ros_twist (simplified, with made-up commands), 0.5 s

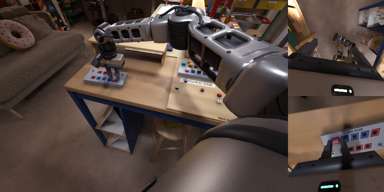R 575 -190 42, 1 0 -100, 71 70 0, 26. L 290 340 316, 0 0 -100, 30 -96 0, 110. Base. Head -34 49. Camera 104 -44 439, 55 -37 -75, -56 -83 0

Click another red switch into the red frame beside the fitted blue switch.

right_twist: {linear: {x: -0.003, y: -0.005, z: 0.042}, angular: {x: 0.00, y: 0.00, z: -0.02}}
right_gripper: {position: 0.029}
left_twist: {linear: {x: 0.000, y: 0.000, z: 0.000}, angular: {x: 0.00, y: 0.00, z: 0.00}}
left_gripper: {position: 0.110}
cmd_vel: {linear: {x: 0.000, y: 0.000}, angular: {z: 0.000}}
head: {pan: 0.00, tilt: 0.00}
